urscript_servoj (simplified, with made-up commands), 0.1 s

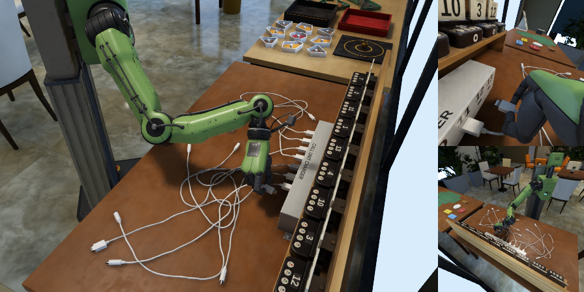R joints 23 50 82 -111 113, 438 -620 839, 20 -26 -94, -65 -76 7, 6, tips 18 32 107, 18 60 109, 7 45 63, -11 44 56. Torso joints 589. Base. Camera 178 -1207 1536, 16 74 -65, 98 -21 1
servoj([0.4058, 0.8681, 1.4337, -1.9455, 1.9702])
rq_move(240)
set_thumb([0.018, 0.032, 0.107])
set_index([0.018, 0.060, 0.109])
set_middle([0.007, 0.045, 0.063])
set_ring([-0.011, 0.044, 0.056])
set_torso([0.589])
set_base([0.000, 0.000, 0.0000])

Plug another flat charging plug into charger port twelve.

servoj([0.4379, 0.8497, 1.3503, -1.8685, 1.9630])
rq_move(255)
set_thumb([0.018, 0.047, 0.100])
set_index([0.022, 0.045, 0.098])
set_base([0.000, 0.000, -0.0002])
